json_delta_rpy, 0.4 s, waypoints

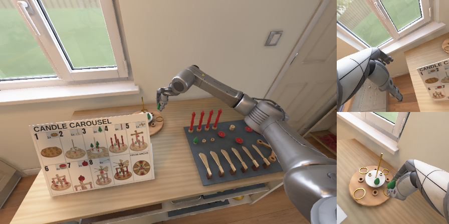R 696 -56 936, -5 24 -97, 96 29 2, 10, tips 16 32 134, 16 69 135, 7 48 68, -12 46 60. L 455 482 1227, 0 -1 -100, -97 -26 0, 104, tips 9 10 133, 25 -112 135, 6 -113 135, -11 -113 131. Base. Camera 138 -12 1388, 74 -12 -66, -16 -99 0

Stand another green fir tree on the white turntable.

{"right": {"position": {"x": 57.5, "y": 68.3, "z": -38.5}, "rotation": {"roll": -0.1, "pitch": -0.7, "yaw": 2.2}, "grip": 0.00, "thumb": {"thumb_x": 0.0, "thumb_y": 10.9, "thumb_z": -2.9}, "index": {"index_x": 1.5, "index_y": -11.1, "index_z": -3.0}, "middle": {"middle_x": 0.0, "middle_y": 0.0, "middle_z": -0.1}}, "left": {"position": {"x": 0.1, "y": 0.1, "z": -0.1}, "rotation": {"roll": -0.1, "pitch": 0.0, "yaw": 0.0}}, "base": {"forward": -0.2, "left": -0.1, "turn_left": 0.0}}
